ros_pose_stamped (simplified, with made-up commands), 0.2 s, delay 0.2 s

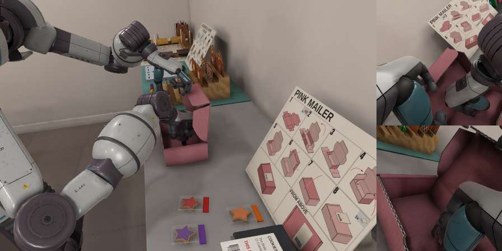R 613 -34 18, 9 9 -99, 80 59 13, 0, tips 30 54 100, 28 47 147, 9 54 93. L 591 8 187, 10 -5 -99, -88 46 -11, 26, tips 24 -26 133, 25 -91 136, 8 -54 93. Base. Camera 518 -1003 571, 10 89 -45, 99 -15 -9
right_pose: {position: {x: 0.6125, y: -0.0344, z: 0.0176}, orientation: {x: 0.451, y: 0.890, z: 0.063, w: 0.021}}
right_gripper: {position: 0.0000}
right_thumb: {thumb_x: 0.0301, thumb_y: 0.0544, thumb_z: 0.0999}
right_index: {index_x: 0.0282, index_y: 0.0472, index_z: 0.1475}
right_middle: {middle_x: 0.0086, middle_y: 0.0545, middle_z: 0.0934}
left_pose: {position: {x: 0.5910, y: 0.0079, z: 0.1866}, orientation: {x: -0.516, y: 0.855, z: -0.045, w: 0.031}}
left_gripper: {position: 0.0260}
left_thumb: {thumb_x: 0.0243, thumb_y: -0.0261, thumb_z: 0.1334}
left_index: {index_x: 0.0246, index_y: -0.0909, index_z: 0.1356}
left_middle: {middle_x: 0.0082, middle_y: -0.0541, middle_z: 0.0930}
base: {forward: 0.0000, left: 0.0000, turn_left: 0.000}

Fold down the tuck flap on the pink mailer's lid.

right_pose: {position: {x: 0.6118, y: -0.0363, z: 0.0007}, orientation: {x: 0.450, y: 0.891, z: 0.059, w: 0.023}}
right_thumb: {thumb_x: 0.0303, thumb_y: 0.0546, thumb_z: 0.0997}
right_index: {index_x: 0.0263, index_y: 0.0561, index_z: 0.1514}
right_middle: {middle_x: 0.0088, middle_y: 0.0541, middle_z: 0.0929}
left_pose: {position: {x: 0.5751, y: 0.0083, z: 0.2152}, orientation: {x: -0.520, y: 0.854, z: -0.025, w: 0.017}}
left_gripper: {position: 0.0266}
left_thumb: {thumb_x: 0.0237, thumb_y: -0.0255, thumb_z: 0.1332}
left_index: {index_x: 0.0245, index_y: -0.0910, index_z: 0.1357}
left_middle: {middle_x: 0.0082, middle_y: -0.0541, middle_z: 0.0931}
base: {forward: 0.0001, left: 0.0000, turn_left: 0.000}
